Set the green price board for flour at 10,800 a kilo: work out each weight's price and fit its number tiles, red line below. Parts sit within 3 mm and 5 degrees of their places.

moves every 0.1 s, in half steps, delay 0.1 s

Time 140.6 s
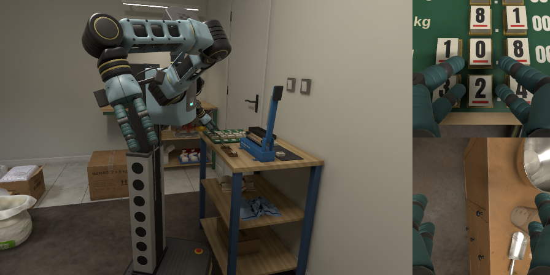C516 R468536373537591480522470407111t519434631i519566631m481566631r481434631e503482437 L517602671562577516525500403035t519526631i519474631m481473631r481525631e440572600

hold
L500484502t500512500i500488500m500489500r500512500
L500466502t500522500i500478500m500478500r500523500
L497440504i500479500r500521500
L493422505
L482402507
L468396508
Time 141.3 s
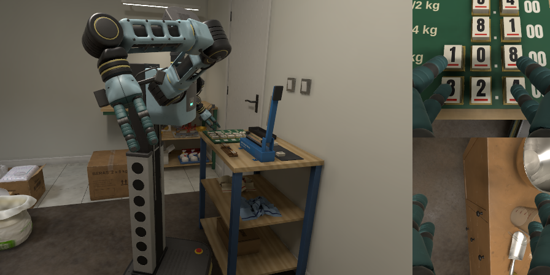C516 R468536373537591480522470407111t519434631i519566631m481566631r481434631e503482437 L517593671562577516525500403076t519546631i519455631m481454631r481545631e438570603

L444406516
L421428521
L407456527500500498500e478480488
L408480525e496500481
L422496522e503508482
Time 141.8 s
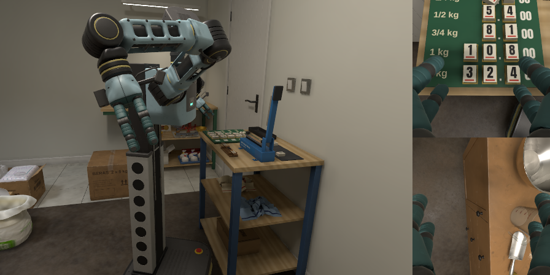C516 R468536373537591480522470407111t519434631i519566631m481566631r481434631e503483437 L504575674562576517525500403079t519548631i519452631m481452631r481548631e433564607

L442502517e502504488
L465504512
hold
hold
hold
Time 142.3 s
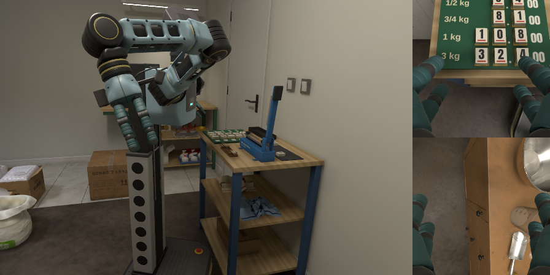C516 R468536373537591480522470407111t519434631i519566631m481566631r481434631e503483437 L493574677563576517525500403079t519548631i519452631m481452631r481548631e433564604

L500500500
L502500500t500495500i500506500m500506500r500494500
L516500503498496500500t500489500i500512500m500512500r500488500
L534500505500490498500t500489500i500512500m500512500r500488500
L560500507501482496500t500489500i500512500m500512500r500488500
L582500510501474494500t500488500i500512500m500512500r500488500
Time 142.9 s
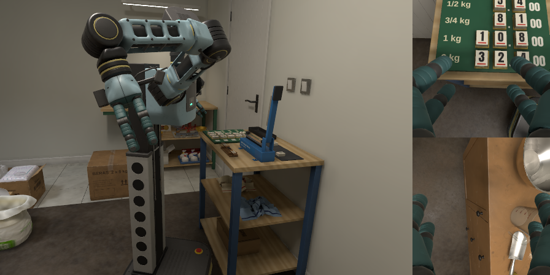C516 R468536373537591480522470407111t519434631i519566631m481566631r481434631e503483437 L496574677563576519529500404059t519538631i519462631m481462631r481538631e433565605

L602502512501468494500t500497500i500505500m500505500r500495500
L616502512503464493500t500488497i500519496m500519496r500481496
L624500512505462493500t500497499i500503499m500504499r500497499
L626498512505460493500t500486497i500518495m500518495r500482495
L628498511505460493500t500501501i500497501m500497501r500503501
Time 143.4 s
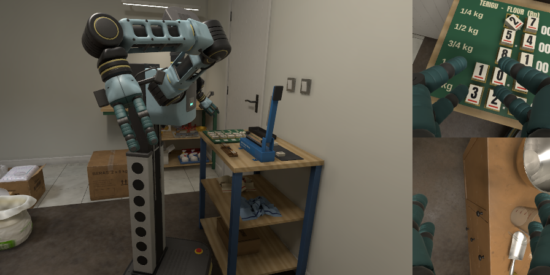C516 R468536373537591480522470407111t519434631i519566631m481566631r481434631e503483437 L519574680559573535551500414033t519525630i519477629m481477630r481523629e441571610

L628498511505460493500r500504502
L626500510505460493500i500492503
L626504512507460493500
L622516511507460493500i500498501m500498501
L618532511507462493500
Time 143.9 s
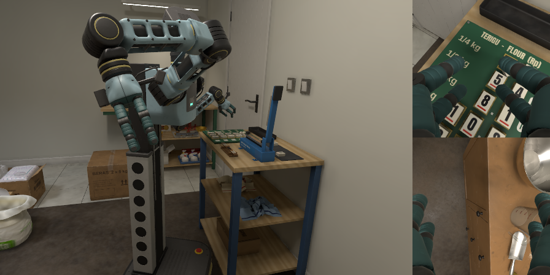C516 R468536373537591480522470407111t519434631i519566631m481566631r481434631e503483437 L546575683549569554574500433036t519526631i519474631m481475631r481526631e460578623

L606556508507466495500e588514511
L591578505507472495500e570512497
L566594505505480497500e543512486
L542596502502486498500e525514478
L520584500e508510479
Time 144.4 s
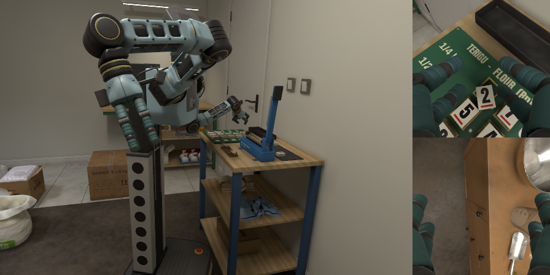C516 R469536373537591480522470407111t519434631i519566631m481566631r481434631e503483437 L565587685538565566587500451036t519526631i519474631m481474631r481526631e478581625

L508568500e497508483
L502542498
hold
hold
hold
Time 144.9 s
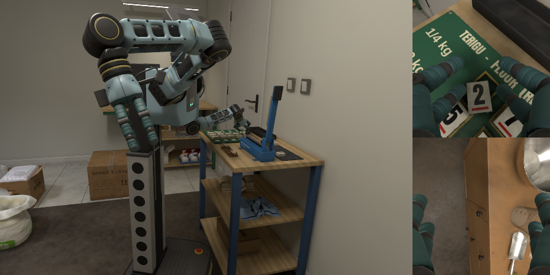C516 R468536373537591480522470407111t519434631i519566631m481566631r481434631e503483437 L568600685535564568589500454036t519526631i519474631m481474631r481526631e479583622

L498500502
hold
hold
L496500501
hold
hold
L498498502
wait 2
L498506502
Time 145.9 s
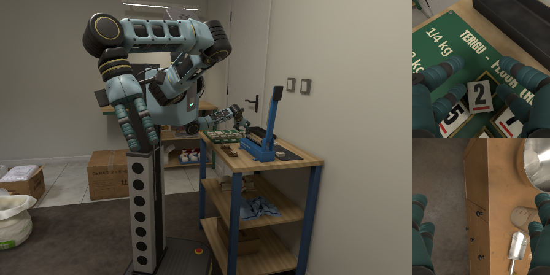C516 R469536373537591480522470407111t519434631i519566631m481566631r481434631e503483437 L568600685536565568588500453036t519526631i519474631m481474631r481526631e479583622

L498512502
L498516502
L498516502
L498512502
L498510500
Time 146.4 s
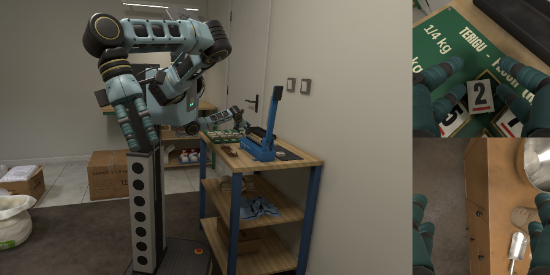C516 R469536373537591480522470407111t519434631i519566631m481566631r481434631e503483437 L568602685536565568588500453036t519526631i519474631m481474631r481526631e479583622

hold
hold
L498500502
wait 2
Lt500496500i500505500m500505500r500495500
hold
Lt500496500
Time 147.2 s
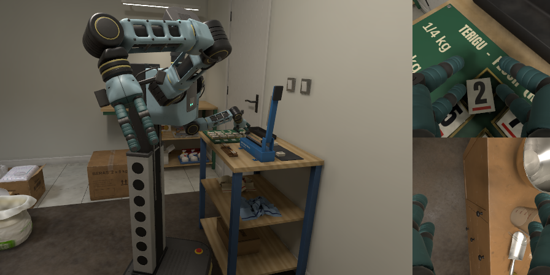C516 R469536373537591480522470407111t519434631i519566631m481566631r481434631e503483437 L568603685536565568588500453035t519526631i519474631m481474631r481526631e478583621

Li500505499m500505499r500495499
Lt500493498i500512496m500512496r500488496
Lt500489496i500518493m500519493r500481493
L498492502500498498500t500491497i500513495m500516494r500484494
L498480500t500504502i500492503m500500501r500500501
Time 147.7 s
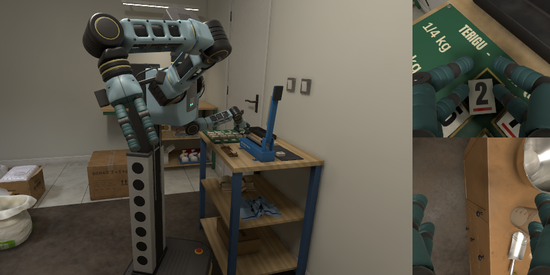C516 R469536373537591480522470407111t519434631i519566631m481566631r481434631e503483437 L568603685536565568588500453019t519519630i519484629m481479631r481521631e478583621

L498472502500506500500
L500472502498520500500
L501480504496536499500r500499500e461480535
L505488507493550497500m500502499
L505494507492560498500i500499500
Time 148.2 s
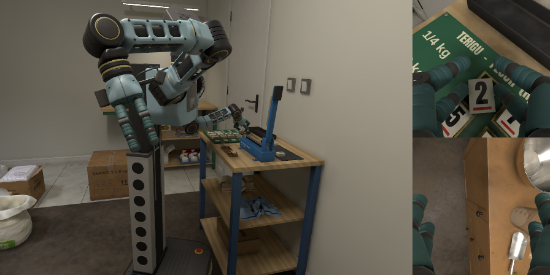C516 R469536373537591480522470407111t519434631i519566631m481566631r481434631e503483437 L568599685542565564584499446024t519521631i519480631m481478632r481522632e476582624

L507496507492566498500r500498499
L507498507492566498500m500502499
L507500507490566498500
L507502507490562500500m500503499e475440564
L505504505492556500500r500497499e489446557
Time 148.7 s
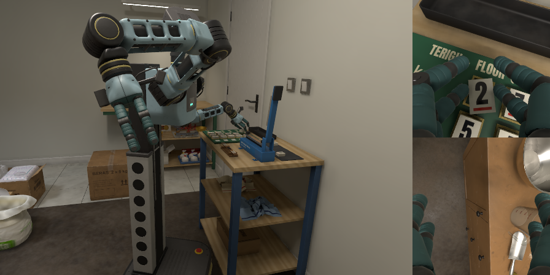C516 R468536373537591480522470407111t519434631i519566631m481566631r481434631e503483437 L570599686563567538555495416026t519521631i519479631m481478631r481522631e466573636

L505506505494546501500
L503512505496534499500
L502512502498522500500r500497499
Lm500503499
hold
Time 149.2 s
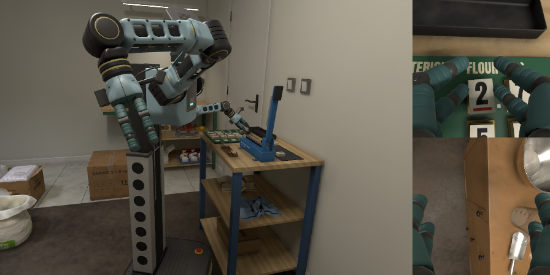C516 R468536373537591480522470407111t519434631i519566631m481566631r481434631e503483437 L572600686572569510522491403026t519521631i519479631m481478631r481522631e465565644

Lm500504499r500497499
Lr500496499
Lm500504500
hold
hold
L500498500
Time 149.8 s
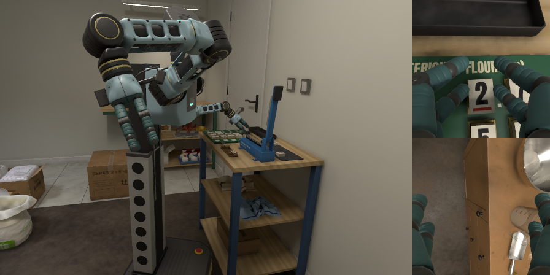C516 R468536373537591480522470407111t519434631i519566631m481566631r481434631e503483437 L572601686572569507519491402026t519521631i519479631m481478631r481522631e466565645

Lm500505499
hold
hold
L502506498500500510500r500495499
L504512499501500518500m500505498
L504514499502500519500
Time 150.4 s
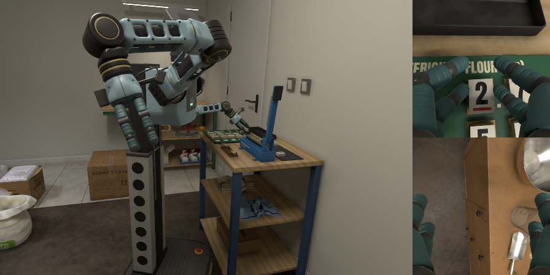C516 R468536373537591480522470407111t519434631i519566631m481566631r481434631e503483437 L572602686570571507519491402026t519521631i519479631m481479632r481522631e466564645

L502512500
L502508502
L501504504
L499504504505500497500r500494499
L498504500511500494500
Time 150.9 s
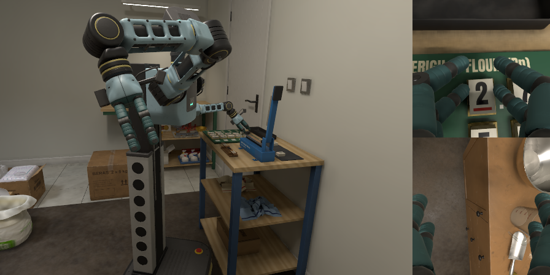C516 R468536373537591480522470407111t519434631i519566631m481566631r481434631e503483437 L573604686565575508520494402026t519521631i519479631m481479631r481522631e469563647

L495506495516500491500
L495504493516500491500
L495504495511500494500
hold
Lr500494499
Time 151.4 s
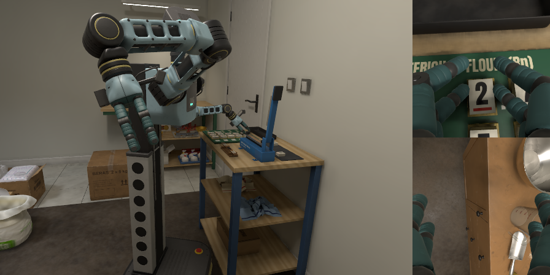C516 R468536373537591480522470407111t519434631i519566631m481566631r481434631e503483437 L573605685569571515519502402026t519521631i519479631m481479631r481521631e466565644

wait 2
Lt500505500i500495500m500499499r500500499
Lm500498499r500501499
Lm500498499r500502499
Lt500502500m500498500r500502499
Lm500498501r500503500
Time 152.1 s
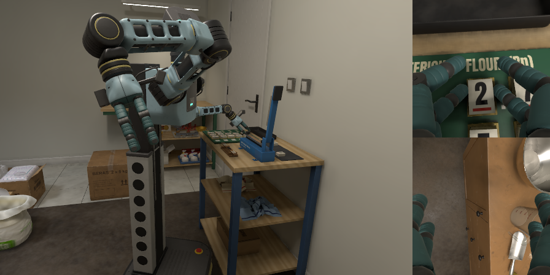C516 R468536373537591480522470407111t519434631i519566631m481566631r481434631e503483437 L573605685569571515519502402034t519525631i519475631m481477630r481522631e466565644

Lm500498501
L500498500r500503501
L500494500m500499500e497494506
L500488500
L498478500
L498476500
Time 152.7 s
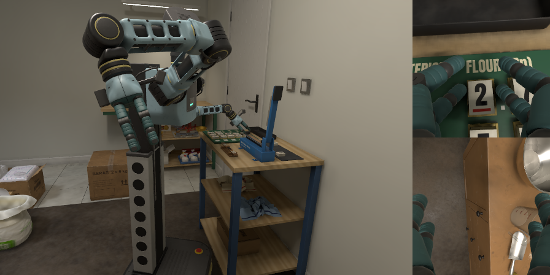C516 R468536373537591480522470407111t519434631i519566631m481566631r481434631e503483437 L573604685569571515519503402036t519526631i519474631m481474631r481526631e465564645

hold
hold
hold
hold
L498482502t500512500i500488500m500488500r500512500
L498464502t500522500i500478500m500478500r500522500
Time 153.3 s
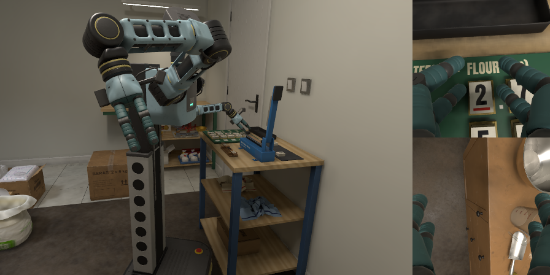C516 R468536373537591480522470407111t519434631i519566631m481566631r481434631e503483437 L573601685569571515519502402036t519526631i519474631m481474631r481526631e465564645

L496438501
L491422502
L481402504
L468394508498500500500e483474513
L442404515e467478502
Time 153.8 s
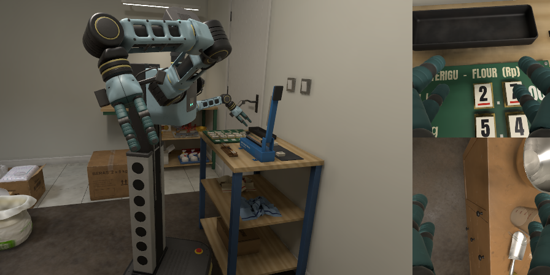C516 R469536373537591480522470407111t519434631i519566631m481566631r481434631e503483437 L571586686569571516519503402079t519548631i519453631m481453631r481547631e464561647

L419426521e453486489
L404456524498500500500e446498475
L406480525496500499500e449504470
L421494521e459504472
L440500517
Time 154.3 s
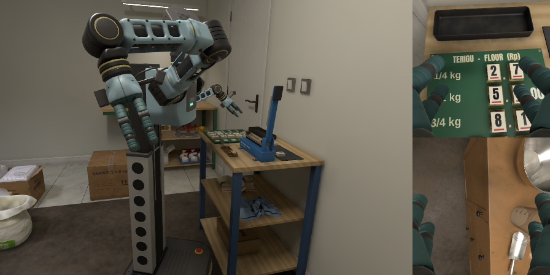C516 R468536373537591480522470407111t519434631i519566631m481566631r481434631e503483437 L554573690569571514520500402079t519548631i519453631m481452631r481548631e455559645

L466502510
L485502505
hold
hold
hold
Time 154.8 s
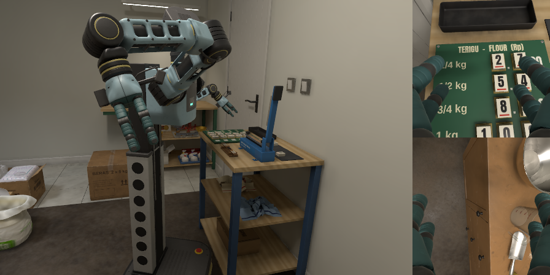C516 R468536373537591480522470407111t519434631i519566631m481566631r481434631e503483437 L548574692569571514520500402079t519548631i519453631m481452631r481548631e451559642

L498500500
hold
hold
hold
hold
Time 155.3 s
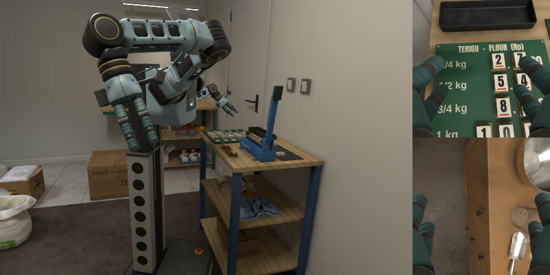C516 R468536373537591480522470407111t519434631i519566631m481566631r481434631e503483437 L548574692569571514520500402079t519548631i519453631m481452631r481548631e451559642

done
